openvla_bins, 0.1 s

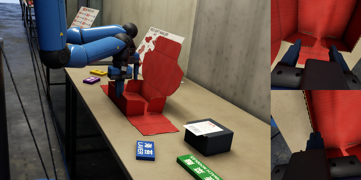R -70 18 1277, -7 94 33, 93 -7 37, 2. L -38 -60 1432, -5 94 34, -93 8 -37, 72. Base. Camera 503, 8 -94 -32

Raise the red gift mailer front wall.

128 126 127 128 128 128 0 126 131 128 128 128 128 197 128 128 128
